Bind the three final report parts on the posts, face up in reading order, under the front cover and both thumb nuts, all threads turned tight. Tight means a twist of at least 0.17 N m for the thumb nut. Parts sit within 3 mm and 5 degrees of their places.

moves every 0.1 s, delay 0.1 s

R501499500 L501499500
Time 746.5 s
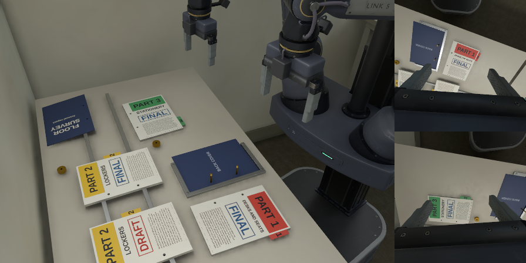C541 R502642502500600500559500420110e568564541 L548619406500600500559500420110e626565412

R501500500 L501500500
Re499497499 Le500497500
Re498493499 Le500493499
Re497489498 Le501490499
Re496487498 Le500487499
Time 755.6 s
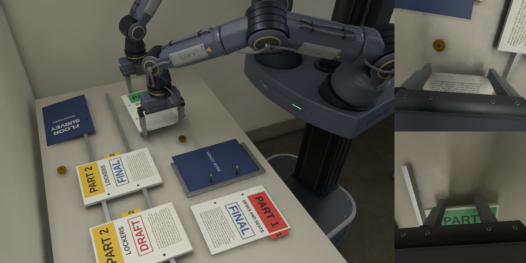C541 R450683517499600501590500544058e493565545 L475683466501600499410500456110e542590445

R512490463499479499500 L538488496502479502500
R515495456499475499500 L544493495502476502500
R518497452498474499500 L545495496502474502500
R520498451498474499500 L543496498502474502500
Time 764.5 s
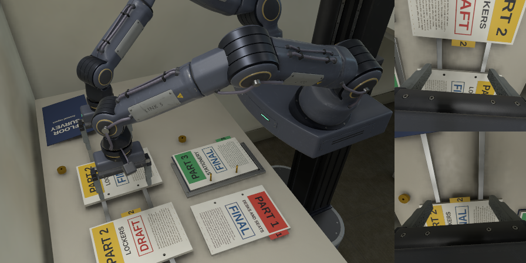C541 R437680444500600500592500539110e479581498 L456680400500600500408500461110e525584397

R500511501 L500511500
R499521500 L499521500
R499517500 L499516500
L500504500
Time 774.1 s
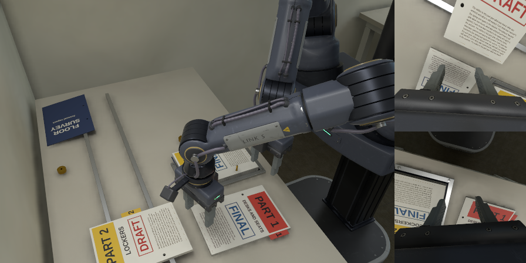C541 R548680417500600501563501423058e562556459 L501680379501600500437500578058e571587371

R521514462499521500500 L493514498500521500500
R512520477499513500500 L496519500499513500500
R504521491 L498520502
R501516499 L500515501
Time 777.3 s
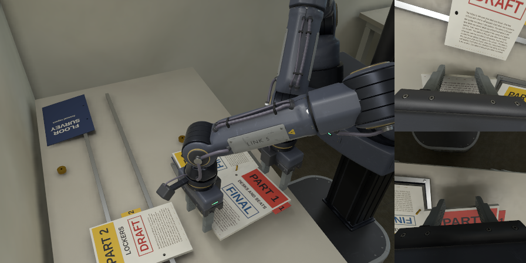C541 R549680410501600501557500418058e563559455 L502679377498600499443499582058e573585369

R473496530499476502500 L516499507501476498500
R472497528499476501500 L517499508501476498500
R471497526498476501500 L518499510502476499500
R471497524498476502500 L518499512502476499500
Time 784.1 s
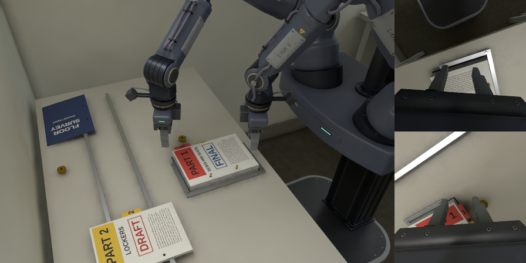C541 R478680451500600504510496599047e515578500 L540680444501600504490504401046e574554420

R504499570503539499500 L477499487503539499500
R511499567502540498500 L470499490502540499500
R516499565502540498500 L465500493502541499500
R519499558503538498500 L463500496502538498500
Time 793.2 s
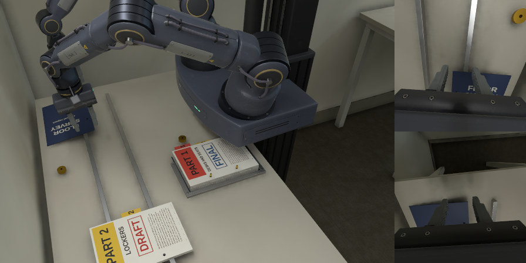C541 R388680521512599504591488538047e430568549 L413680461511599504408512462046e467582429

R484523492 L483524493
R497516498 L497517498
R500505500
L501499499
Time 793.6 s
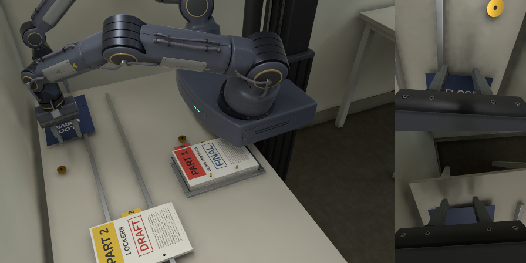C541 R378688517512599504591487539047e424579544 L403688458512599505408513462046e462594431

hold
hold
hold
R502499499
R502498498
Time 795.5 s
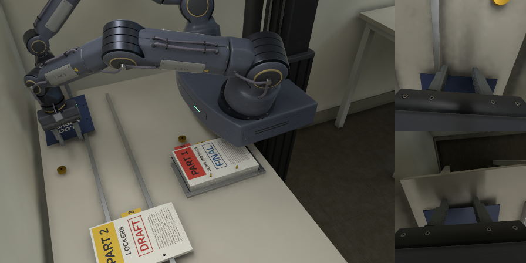C541 R380693515511599505592488538047e422581542 L402693460512599504408512462046e461598434

hold
hold
R503494494 L500494505
R503488494 L500487504
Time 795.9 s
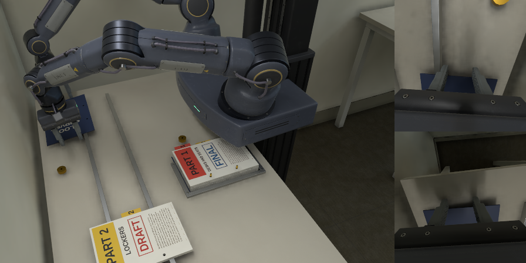C541 R380693515511599505592488538047e422581542 L402693460512599503408513462046e461598435

R504480494 L500479504
R505474494 L501474503
R513473490499504500500 L502474498502504501500
R524475485499509501500 L504476490502509502500
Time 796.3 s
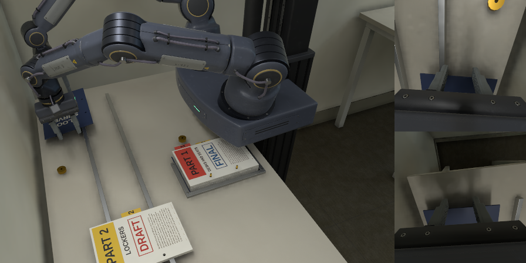C541 R381685515511599506592488537047e425576542 L402685460512599503408513463046e462593434

R537480479499514502500 L507482482502514503500
R546485475499518503500 L509488477502517503500
R549490472499519503500 L510493477503519503500
R549493470499519503500 L509495478503519504500
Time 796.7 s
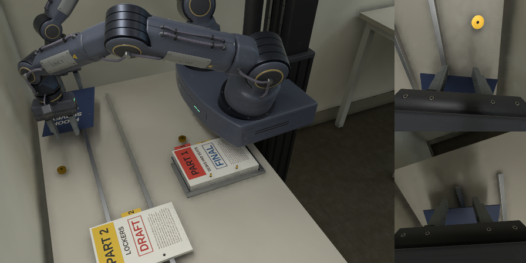C541 R396678508508600504598491516047e432564540 L405679450510600502402510484046e466586427

R548494470498519503500 L509495480502519504500
R547494469498519503500 L509494482501519504500
R546494468498519503500 L510493484501519504500
R544494467498518503500 L510494485502518503500
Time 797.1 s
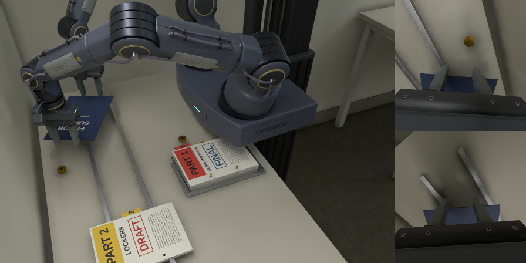C541 R415676498504600503599496488047e441554532 L408677439505600500401505511046e471582418

R539495469497516503500 L510494489502516503500
R531496474497513503500 L509495493501513503500
R522496479497510503500 L507496497501510502500
R515497483497507502500 L506497500501507501500
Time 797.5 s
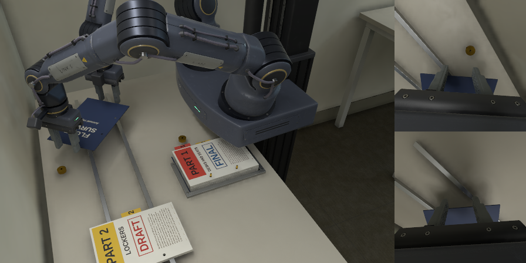C541 R431675488501600502594500467047e449549522 L411675432500600499406501533046e476578411

R507498488 L504498503502504500500
R501498493498501501500 L503499505
hold
hold
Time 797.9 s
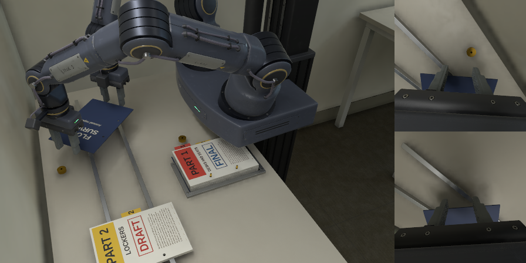C541 R434675486500600502593501463047e452548519 L412675431499600499407500537046e477577410

hold
B495503500
B487508500
B477514500
B467520500
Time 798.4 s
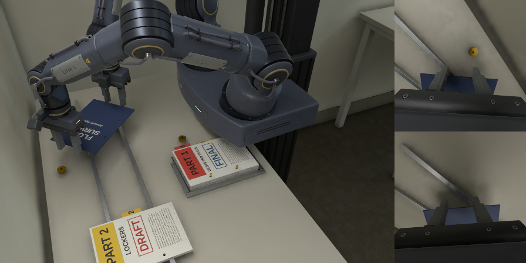C541 R436675485500600502593500463047e455548518 L414675431500600499407500537046e480577409

B459525499
B454528499
B448531499
B445533500
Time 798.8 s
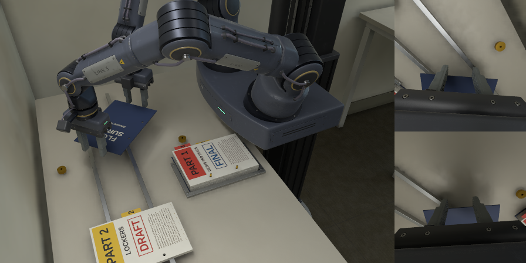C541 R456675484500600502593500463047e474548516 L434675429500600499407500537046e499577407

B442535500
B441536500
B444534499
B446532499
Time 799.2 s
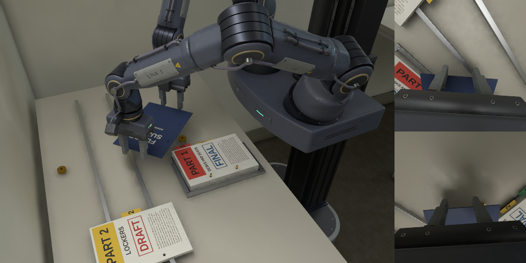C541 R484675480500600502593501462047e502548513 L462675426499600499407500537046e527577404

B451529500
B459525500
B465522500
B473517499
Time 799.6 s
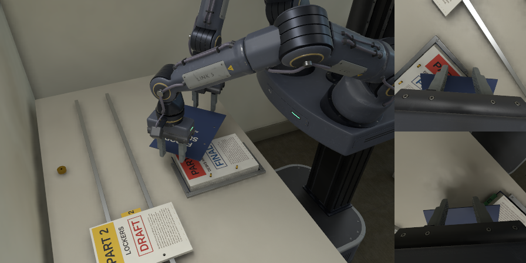C541 R508675478500600502593501462047e527548511 L486675423499600499407500537046e551577402

B482511500
hold
hold
hold
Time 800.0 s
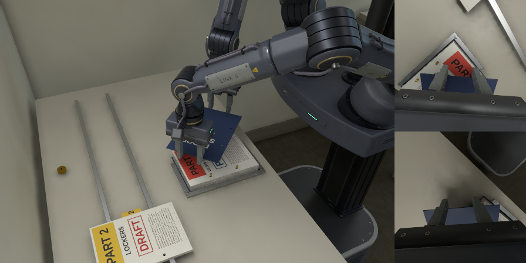C541 R518675477500600502593501462047e536548510 L496675422499600499407500537046e561577401

hold
R500497495 L504498507
hold
hold
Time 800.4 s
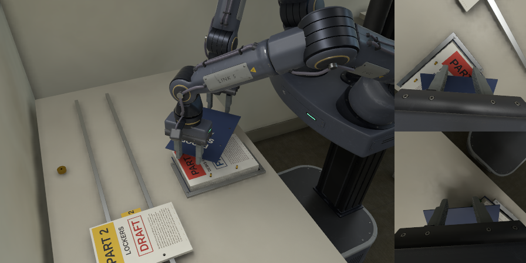C541 R518675477500600502593501462047e536548510 L495675422499600499407500537046e560577401

R500498494498503501500 L500499508501503500500
R503498493498506501500 L498499509501506500500
R506498492498508501500 L496499511502509499500
R508498491498511501500 L495500512502511499500
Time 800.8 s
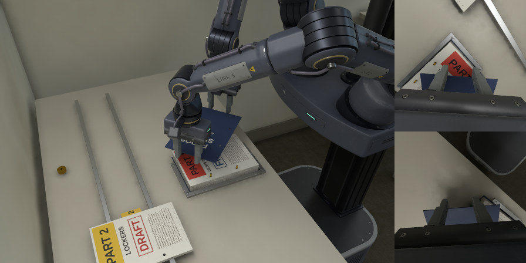C541 R519675476500600502591501458047e537548509 L494675423499600498409500541046e560577401

R511498489498514501500 L493500514502514499500
R513497487498517501500 L491500516502517499500
R514497484498520501500 L489500519502520499500
R514498481498522501500 L489500522501523499500
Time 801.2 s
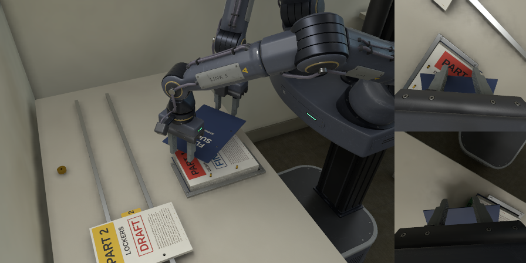C541 R524675474501600502581501442047e541546505 L490675426499600499418500558046e557581403

R514498480498524501500 L490500524501524498500
R512497479498524502500 L492500525501524498500
R509497480498521502500 L495501523502521498500
R505497483498517502500 L498501520502517498500
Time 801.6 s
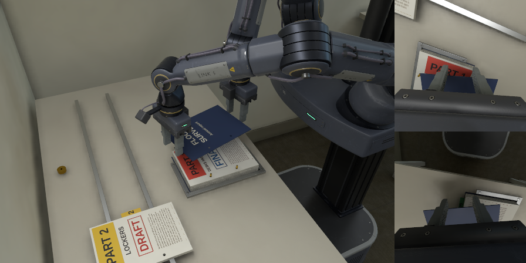C541 R531674468502600502558501418047e547546497 L483674433499600499442500581046e552586408

R502498486498513502500 L501501516501513498500
R500498489498510502500 L502500513501510498500
R498498492
R496498495
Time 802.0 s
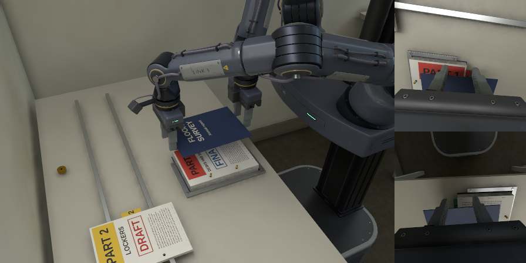C541 R535674463502600502541501409047e551546493 L481674438499600500459500591046e550589412

L506500504
hold
R496498496 L506500503
R498499491 L508501498
R500500485 L511502492
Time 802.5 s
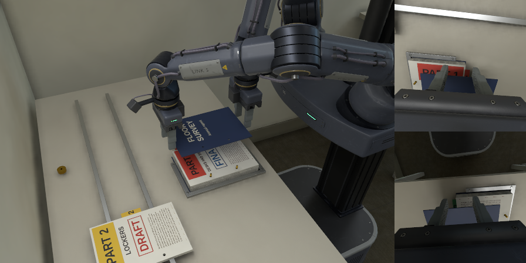C541 R535674462502600502539501408047e551546493 L481674439500600500460500592046e550589412

R503502478 L514505484
R505505473498501501500 L516508480501501498500
R505511472 L516513479
R504515475 L515518482
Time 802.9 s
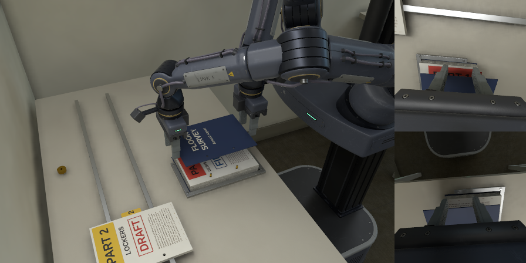C541 R538676454503600502539501408047e553548488 L484677430499600500461500592046e552588407

R501516482 L512519489
R498513490 L509516496
R496511495 L507513501
R495508496 L507510503
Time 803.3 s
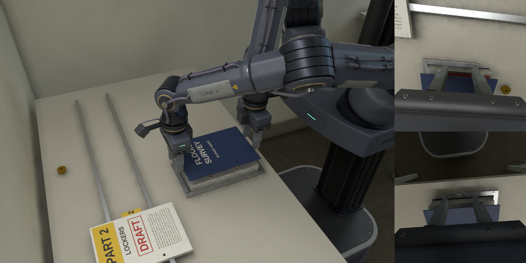C541 R540683449503600502539500408047e553554480 L486684425500600500461500592046e553590402

R495507497 L506509503
R495507497 L506510504
R495507497 L506510504
R495505497 L506508503
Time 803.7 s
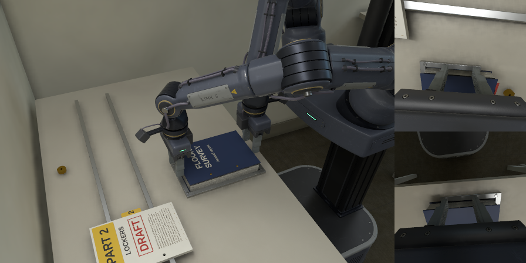C541 R540687448503600502539500408047e552557477 L486687425500600500461500592046e553593403

R495502497 L506505503
hold
hold
R497499498 L504502503
R499499499 L502501502
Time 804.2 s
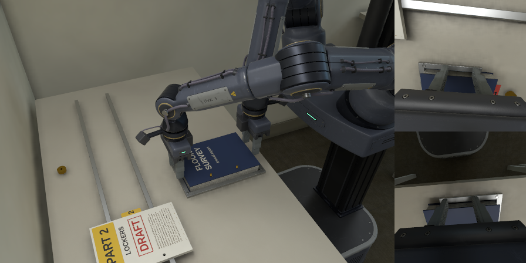C541 R541689448503600501539500408047e551558476 L486689425500600500461500592046e552594403

R502498500 L499501500
R504497502 L497499499
R507492503 L495492498
R507487503 L495486499
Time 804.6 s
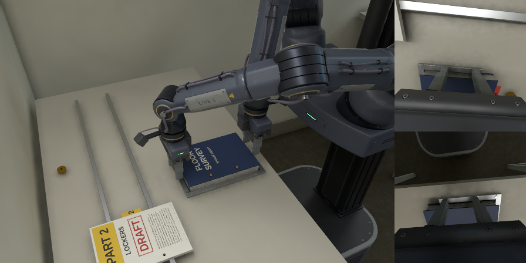C541 R541688448501600500539500408047e553557476 L485689425501600500461500592046e551595403

R504490502 L497489499
R501496502
hold
hold
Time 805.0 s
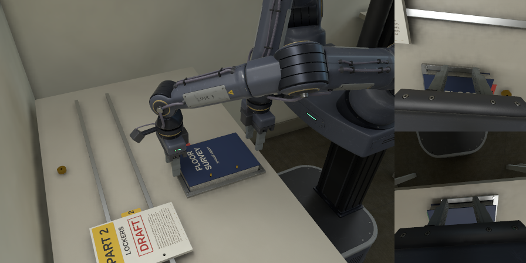C541 R543685449501600500539500408047e555554478 L484686424501600501461500592046e552594404

hold
hold
L501499501
R500500501
hold
L500499501
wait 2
R499494503500498500495 L501492498
R496489507500495500500 L502485494
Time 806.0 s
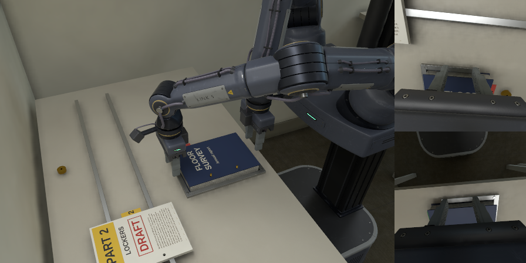C541 R542685449501600500539500408047e554554478 L484686424501600501461500592046e551594404

R488488517500488500500 L506483484500499500500
R478491527500480500500 L510488474500498500500e512494481
R465494533500472500500 L517493465500497500500
R455497534500468501500 L524496464500497500500
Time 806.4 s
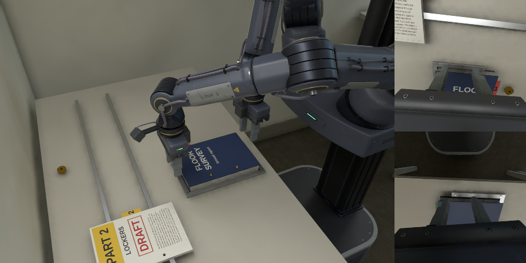C541 R537681456501600500554499416042e549551486 L486680418501600501460500592046e555591399

R448499530501467501500 L530496469500497501500
R443500524501466501500 L535496476500497501500
R441499515500467501500 L538497485500497500500
R440499507500468500500 L539498493500497500500
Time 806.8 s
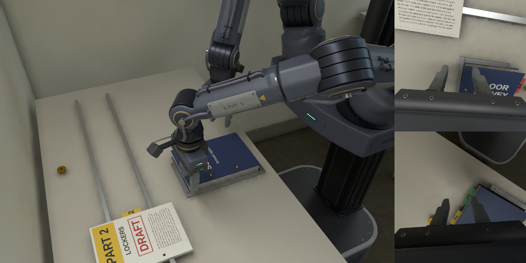C541 R515680468500600501587500451042e533553502 L498679404500600501456499590046e566583388

R438499498500468500500 L540497501499497500500
R440500490500468501500 L539497508500497500500
R442500482500467501500 L538497516500497500500
R448501476500470500500 L533497522500497499500
